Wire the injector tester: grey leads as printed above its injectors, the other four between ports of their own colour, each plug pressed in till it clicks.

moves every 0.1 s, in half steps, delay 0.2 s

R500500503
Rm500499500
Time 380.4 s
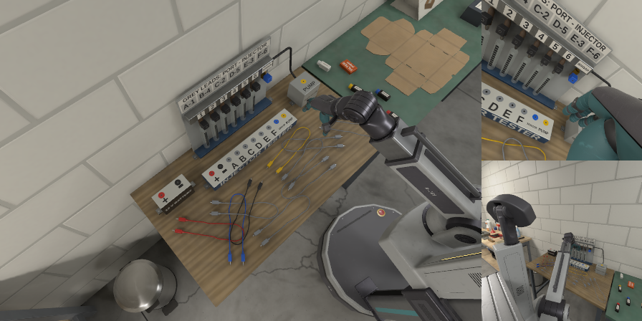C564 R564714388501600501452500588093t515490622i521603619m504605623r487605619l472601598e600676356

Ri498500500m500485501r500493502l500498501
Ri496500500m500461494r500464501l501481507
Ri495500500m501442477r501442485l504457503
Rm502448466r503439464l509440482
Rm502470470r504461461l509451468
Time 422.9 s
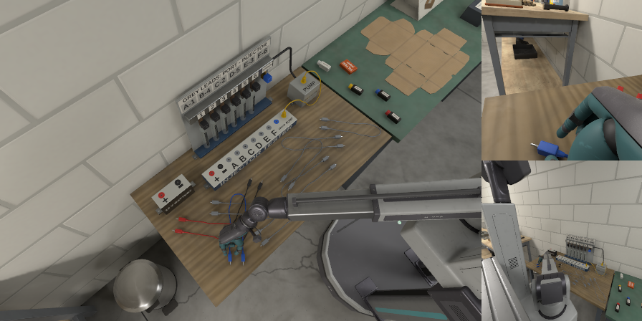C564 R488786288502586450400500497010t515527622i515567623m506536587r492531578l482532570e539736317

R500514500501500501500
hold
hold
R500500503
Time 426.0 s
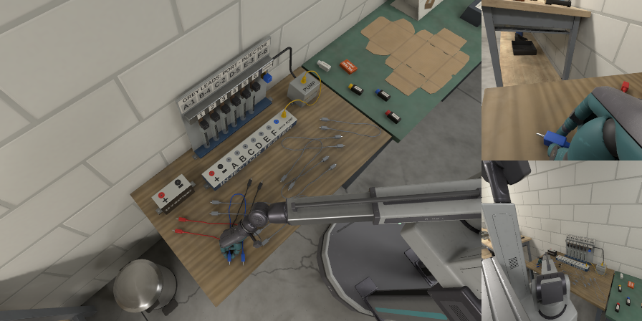C564 R488790286501587452400500497000t516541622i515565622m506535582r492530572l483531563e539739315

R500442506500500506500m500499496r500499496l500500497
R499420507499500510500
R499402507499500513500m500499496r500500496
R497386508501500516500m500499496
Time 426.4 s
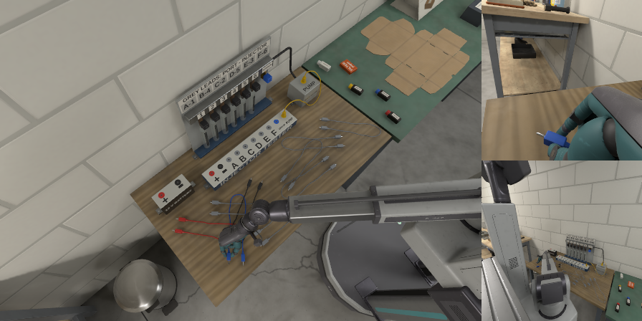C564 R488782287500588452400498497000t516541622i515565622m507534580r492529568l483531559e540732315

R497380508500500517500t501511496i501490499m500499496
R497376511500502517500t501513495i502488498m500499496r500501498l501500500
R496376513500502517500t501514494i502485497m500499496
R497376514500502517500t502516492i503483496m500499496
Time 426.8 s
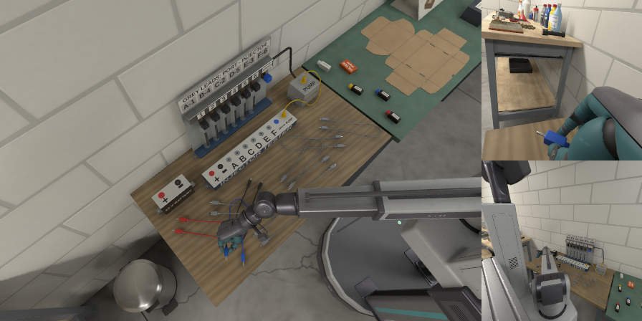C564 R487759288490587452401487497000t516541622i515566623m507534576r492528565l483531557e544715316

R497378514499502518500t502519491i503482495m500499496
R499376516500502520500t502521490i503480495
R497378517501502518500t502520490
R497378520500502517500
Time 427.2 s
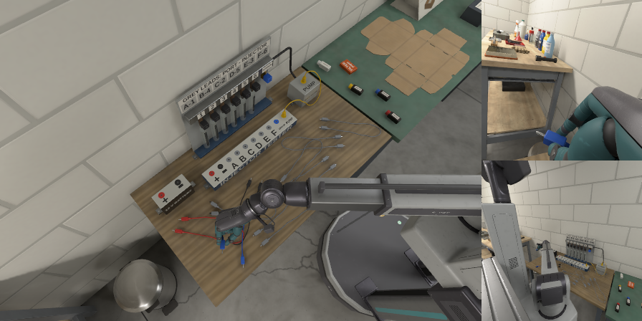C564 R485736290480586453403477498000t516541622i516565623m507533572r492529564l483531557e548696318

R499378521499502518500t502519491
R501378524500502520500
R501380527501504518500
R501380530500504517500
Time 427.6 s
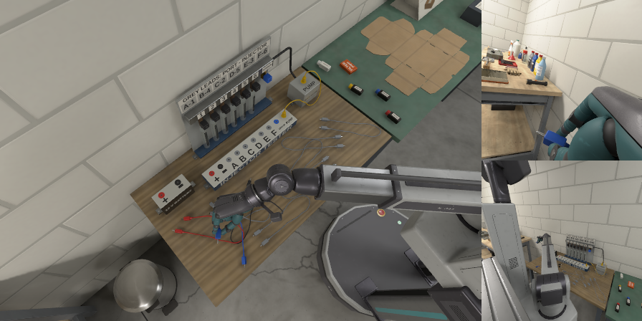C564 R484707294467582454407463499000t516541622i515564622m507532571r492529564l483531557e551678320

R503380528500504517500
R504380527501504518500
R506380528501504518500
R506380531501504518500
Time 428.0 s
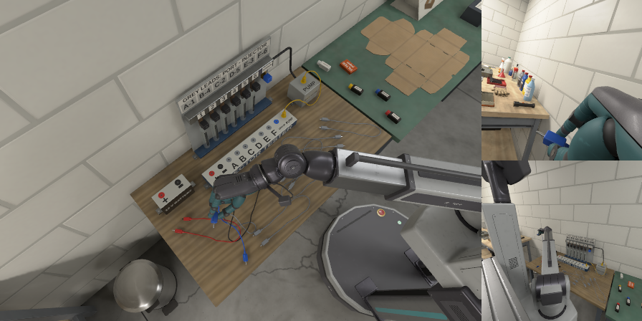C564 R484681299456578456413451501000t517541622i516564622m507532570r492529564l483531557e555661323

R506382531501504518500
R506394525500502517500
R504410521500502514500
R504430518501502510500
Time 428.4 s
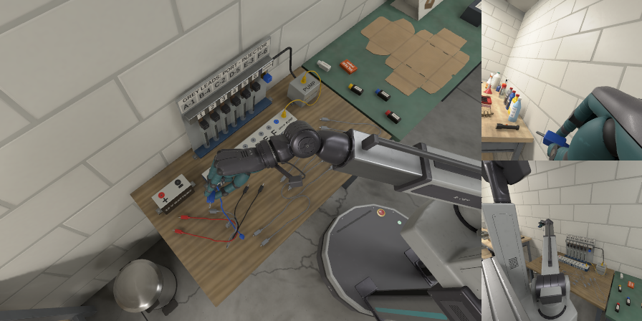C564 R484656305445573459420440503000t517541622i516564622m507532570r492529564l483531557e558644326

R504448516501502507500
R503470511
hold
R500498503499500501500
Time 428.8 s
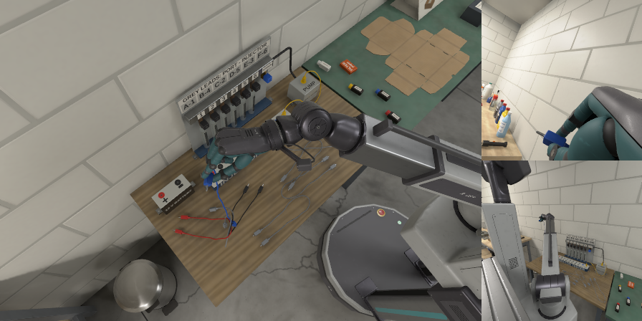C564 R485640308439569460424435503000t517541622i516564622m507532570r492529564l483531557e559634329

hold
R501500504
hold
hold
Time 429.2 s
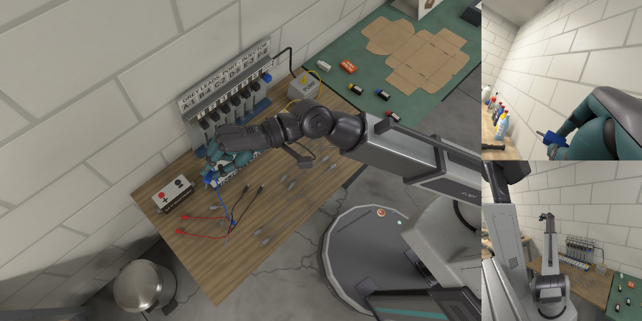C564 R485639308438568460425434504000t517541622i516564622m507532570r492529564l483531557e559633329

hold
hold
hold
hold
